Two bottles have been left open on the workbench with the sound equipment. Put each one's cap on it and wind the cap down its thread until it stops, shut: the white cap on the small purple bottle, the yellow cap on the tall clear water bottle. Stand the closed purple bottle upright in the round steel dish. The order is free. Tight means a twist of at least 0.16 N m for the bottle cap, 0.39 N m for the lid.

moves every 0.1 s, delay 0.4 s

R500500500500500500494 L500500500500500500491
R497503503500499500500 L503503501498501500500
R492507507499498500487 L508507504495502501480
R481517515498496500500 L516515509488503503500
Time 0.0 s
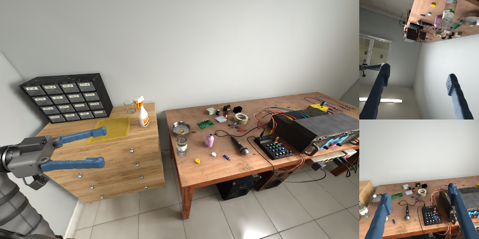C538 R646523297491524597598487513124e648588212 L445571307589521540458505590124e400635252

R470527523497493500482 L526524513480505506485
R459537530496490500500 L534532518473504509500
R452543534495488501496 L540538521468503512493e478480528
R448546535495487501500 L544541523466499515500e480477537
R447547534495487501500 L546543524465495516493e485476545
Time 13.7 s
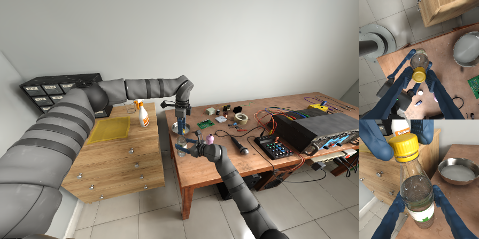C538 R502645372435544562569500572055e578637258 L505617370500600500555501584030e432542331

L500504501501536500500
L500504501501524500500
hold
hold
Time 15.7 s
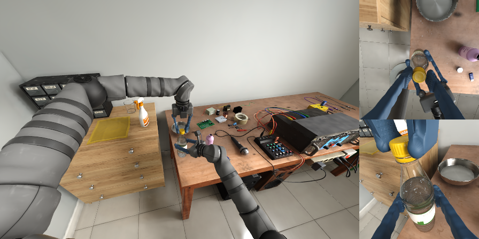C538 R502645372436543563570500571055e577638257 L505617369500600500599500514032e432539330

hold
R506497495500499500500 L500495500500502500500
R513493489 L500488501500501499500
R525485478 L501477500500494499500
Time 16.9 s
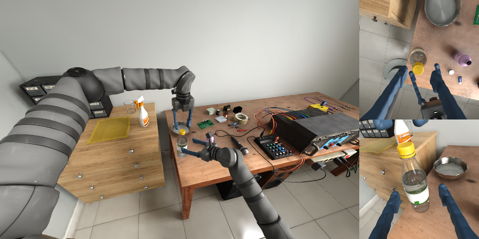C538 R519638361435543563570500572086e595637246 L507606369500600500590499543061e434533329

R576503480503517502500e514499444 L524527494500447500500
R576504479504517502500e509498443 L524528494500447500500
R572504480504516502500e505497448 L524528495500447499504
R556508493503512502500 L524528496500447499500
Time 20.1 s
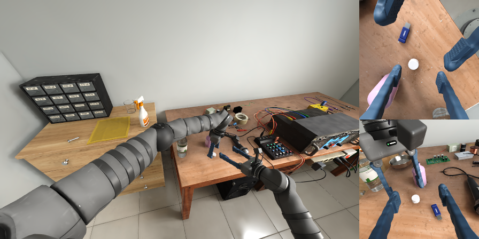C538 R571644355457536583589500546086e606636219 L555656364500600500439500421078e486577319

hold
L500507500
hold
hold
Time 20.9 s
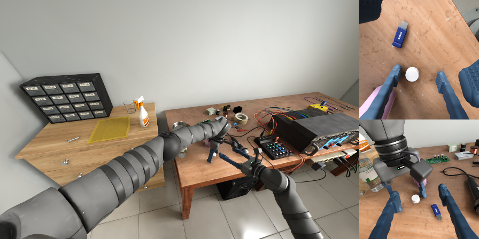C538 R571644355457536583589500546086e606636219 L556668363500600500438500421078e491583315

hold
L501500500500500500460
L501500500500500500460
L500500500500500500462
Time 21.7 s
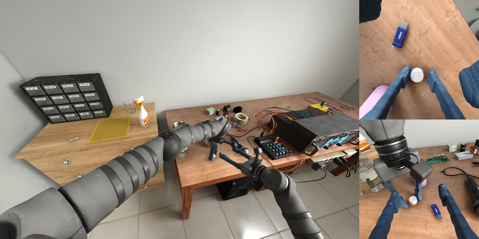C538 R571644355457536583589500546086e606636219 L556668363500600500438500421026e491583314

hold
L501492500
L501481500500498500500
L500462500500488500500
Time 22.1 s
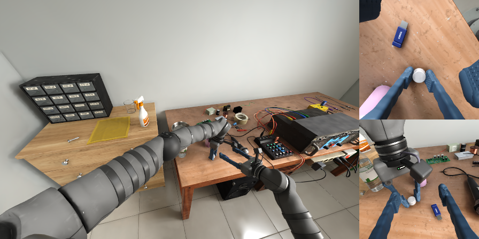C538 R571644355457536583589500546086e606636219 L556668363500600500438500421025e491583315

R500500501 L499445501499476500500e481478518
R497502505 L498432501499463500500
R494505512 L498425502499455500500
R488510523501501500500 L495422503499450500500
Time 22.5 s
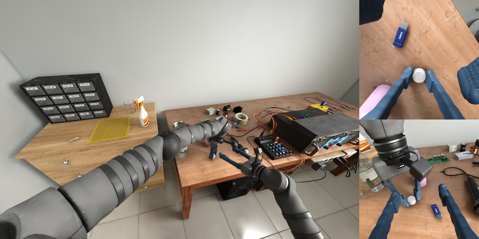C538 R571644355457536583589500546086e606636219 L556665363500600501439501421025e489580317

R483514534 L491424507499448500500
R479518542 L480437517499448500500
R478518545 L471455525499450500500
R481516538 L470478527500459500500
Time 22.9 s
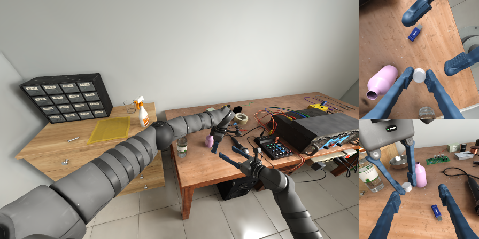C538 R569645358457536583589500546086e604637222 L555641364500600500480500402025e483571322

R485511528 L474495523500469500500
R492507516 L484503514500482500500
hold
hold
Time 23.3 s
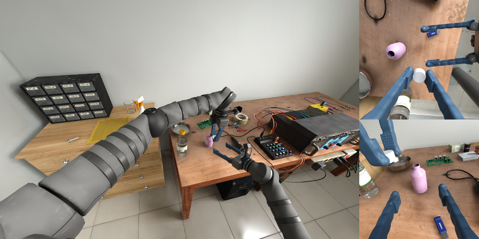C538 R563651371457535583589500546086e597639234 L548625370501600500533500406025e477563326

hold
hold
R497503504500500500496
R494506510500499500489
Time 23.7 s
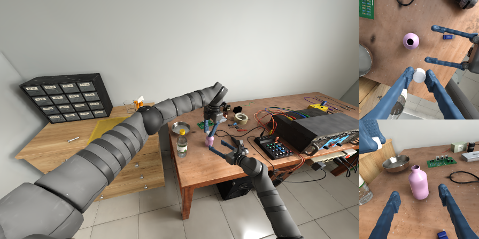C538 R561652375457535583589500545086e595639238 L544625373501600500547500412025e475563326

R488511521
R484514531500499499485
R481516535
R481515534
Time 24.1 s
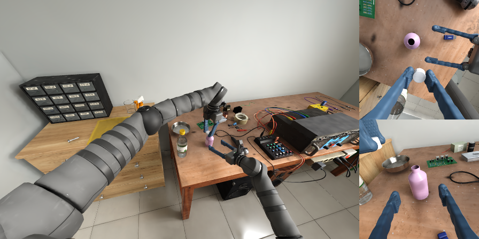C538 R560653375458535583589500545086e595639239 L544625374501600500548500412025e475563327

R485512528e481496527
R489509520
R494506512
hold
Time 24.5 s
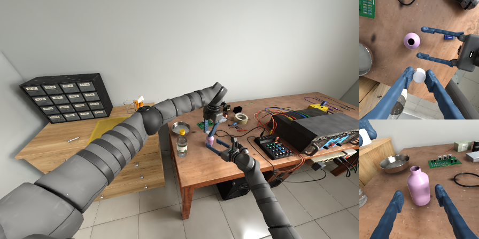C538 R555657384457536583589499546071e590638249 L544626374501600500547500412025e475563327

hold
hold
hold
R500500500499500500471
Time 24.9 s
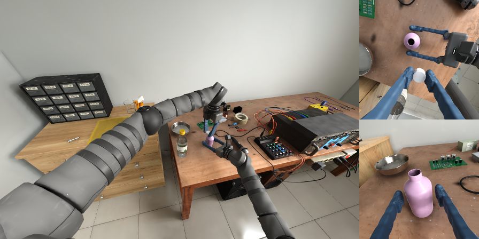C538 R552660391457536583589499547071e587637254 L544626374501600500547500412025e475563327

hold
hold
hold
hold
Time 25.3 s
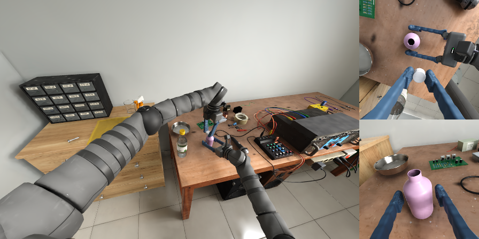C538 R552660391457536583589499546071e586637254 L544626374501600500547500412025e475563327

hold
hold
hold
R500499500501500500493
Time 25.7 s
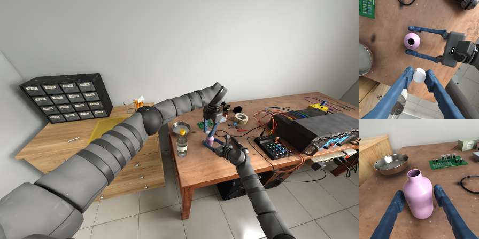C538 R552660391457537583589500546047e586637254 L544626374501600500547500412025e475563327

R500499500501500500504
hold
R500500500
hold
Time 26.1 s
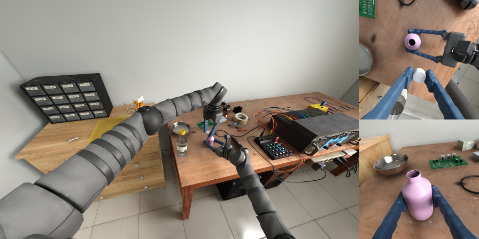C538 R552660391457536583589500546046e586637254 L544626374501600500547500412025e475563327

hold
hold
hold
R499492499
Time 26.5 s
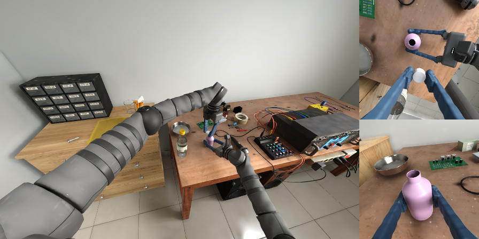C538 R552660391457536583589499546046e586637254 L544626374501600500547500412025e475563327

R498484497
R492475490499498500500
R486471482500496500500
R478475473500493500500
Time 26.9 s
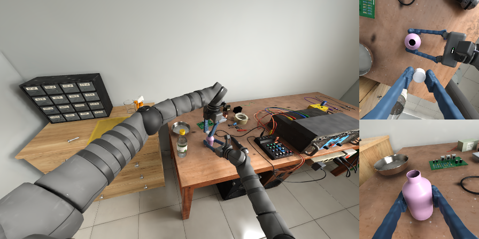C538 R552660391457536583589499546046e586637254 L544626374501600500547500412025e475563327

R473481467500492501500
R471489465500491501500
R472494467500492501500
R478497474500493500500
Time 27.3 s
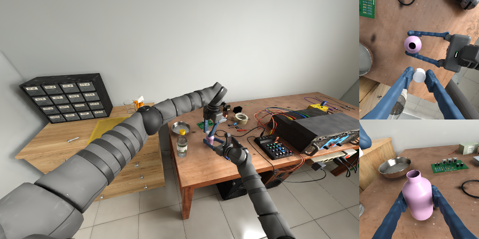C538 R549653388455536582588499548046e588637251 L544626374501600500547500412025e475563327

R485499482
R491499490500497500500
hold
hold
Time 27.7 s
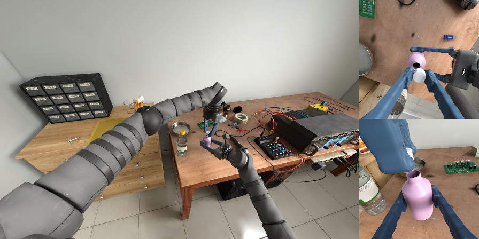C538 R541649377448536578583500555046e590639245 L544626374501600500547500412025e475563327

R500500499
hold
hold
L495501496
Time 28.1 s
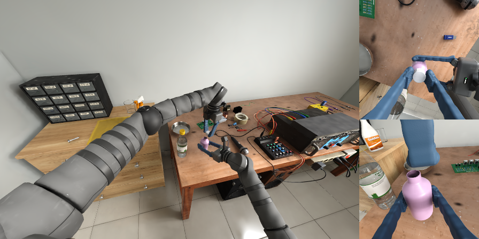C538 R538649374446536576581500558046e591639244 L544626374501600500547500412025e475563327

L491502493500500501500
L488508491
L489513491
L492514494
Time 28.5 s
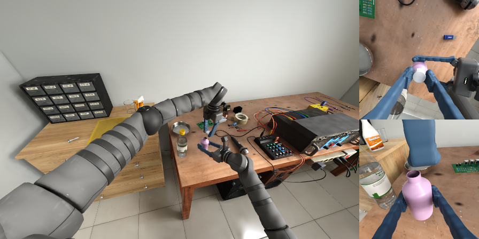C538 R538649374446536576581500558046e591639244 L544626374501600500547500412025e474564327

L496512497
L498509499
L499508499
L499507500
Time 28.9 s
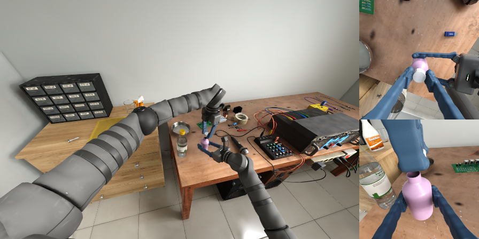C538 R538649374446536576581500558046e591639244 L541628371500600500547500412025e469566328

L500506500
hold
hold
hold
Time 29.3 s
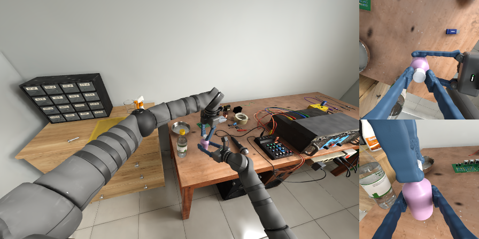C538 R538649374446536576581500558046e591639244 L540631370500600500547500412025e468568328

hold
L500503500
L500505500500503500500
L500505500500523500500
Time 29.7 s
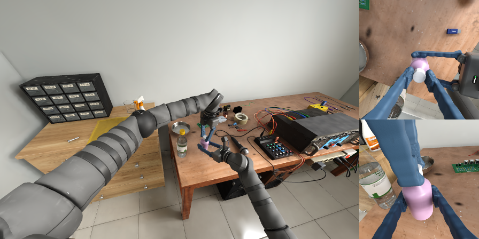C538 R538649374446536576581500558046e591639244 L540632370500600500547500412025e468568328

L500503500500546500500
L500502500500564500500
L500501500500573500500
L500501500500576500500
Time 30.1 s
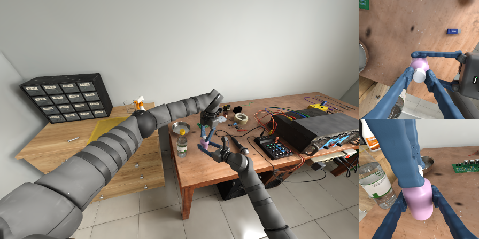C538 R538649374446536576581500558046e591639244 L540633370500600500546500411025e469569328

L500501500500577500500e499492501
L500502500500578500500
L500502500500578500500
L500501500500578500500
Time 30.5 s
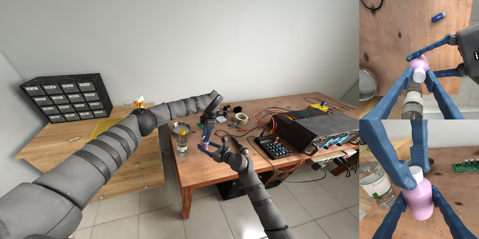C538 R538649374446536576581500558046e591639244 L540633370500600500473500404025e468565328

L500501500500578500500
L500502500500578500500
L500502500500578500500
L500502500500578500500
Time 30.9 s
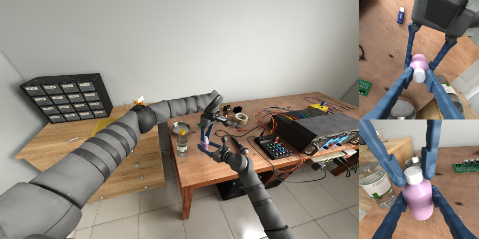C538 R538649374446536576581500558046e591639244 L540634370499600500410499456025e468562329

L500502500500578500500
L500502500500578500500
L500502500500578500500e500496500
L499502500500578500500
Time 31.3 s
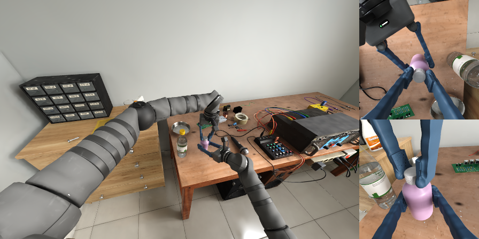C538 R538649374446536576581500558046e591639244 L540634370500600500407500537025e469559329

L499502500500578500500
L499502500500578500500
L500502500500578500500
L500502500500578500500
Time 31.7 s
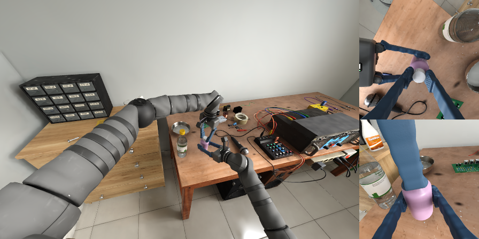C538 R538649374446536576581500558046e591639244 L540634370500600500456500590025e469557329

L500502500500576500500
L500502500500568500500
L500502500500558500500
L500502500500545500500
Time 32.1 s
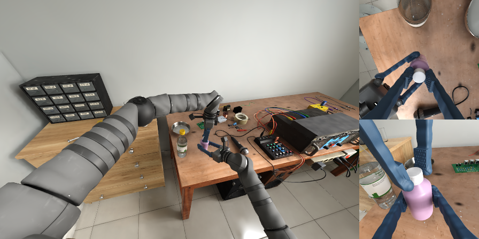C538 R538649374446536576581500558046e591639244 L540634370500600500547500588025e469555329

L500501500500534501500
L499501500500522501500
L499501500
hold
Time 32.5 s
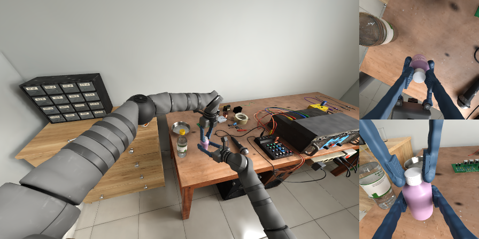C538 R538649374447536576582499557046e590639243 L540634370500600500589500546025e470553329

hold
hold
hold
L499501500501501501521
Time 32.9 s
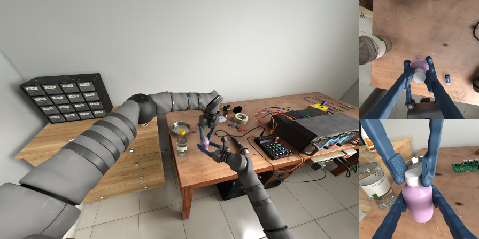C538 R538649374447536577582500557045e590639243 L540634370500600500597500525025e470553328

hold
hold
L500501500500501500500
hold
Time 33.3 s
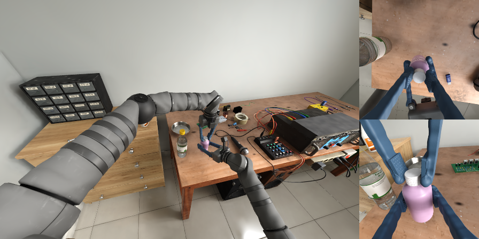C538 R538649374446536577582500557045e590639243 L540634370500600500597500524025e470553329

hold
hold
hold
L500493500
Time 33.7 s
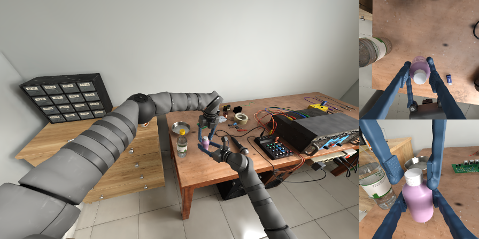C538 R538648374446536576581500558045e591639244 L540634370500600500597500523047e470553329

L499484499
L493469494
R499499501 L484458487e472473505
R497496504 L470454478
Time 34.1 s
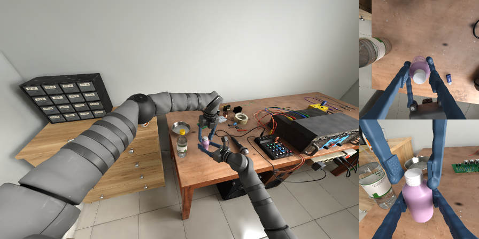C538 R538649374446536576581500558045e591639244 L540634370500600500597500523047e470553329

R492491510 L458455470
R483487523501500500500e483497524 L450458465
R474483536501500501500 L446461463
R466484548 L445463463
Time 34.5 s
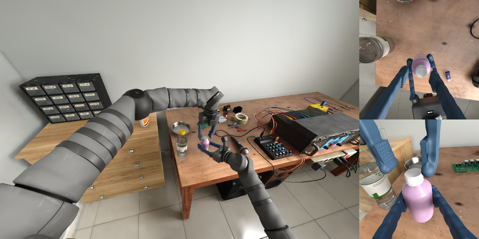C538 R538648374446536576581500558045e591639244 L536623367500600501597500523047e462546330

R461486554501501501500 L447466466
R459490557502501501500 L456473472
R457493559 L467481480
R457495560502500501500 L481489488
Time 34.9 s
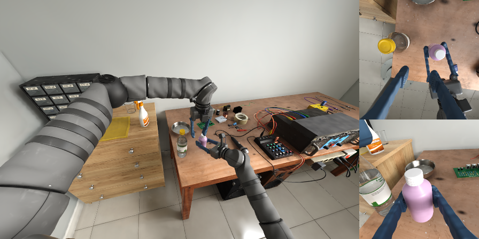C538 R531644383445535576581500559045e585637254 L521611357500600501597499523047e441536330

R457497560
R458498558
R461499554501501500500
R469499543501501500500 L499500500
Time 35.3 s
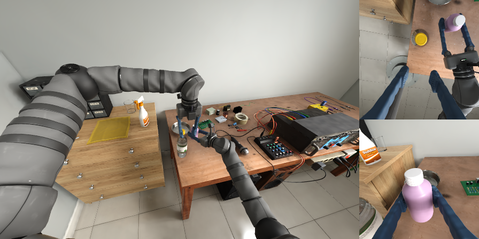C538 R520642399445533577581500558045e573631271 L510604350500600501597499523047e428530328

R477500531
R487501518
hold
R498501503
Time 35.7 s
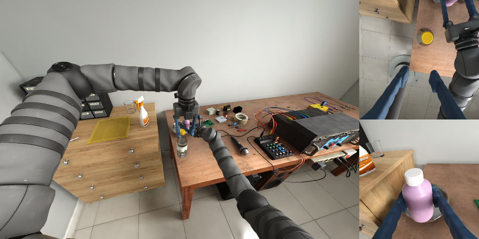C538 R507641417444531577581500559045e561617287 L508603349500600500597500523047e428530327

hold
hold
hold
R502505499
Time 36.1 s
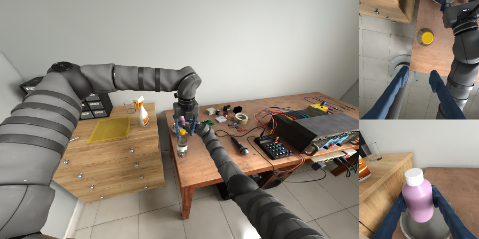C538 R502641423445531577581500558045e557612291 L508603349500600500597500523047e428530327

R503512499
R504525498
R503535499
R502536499
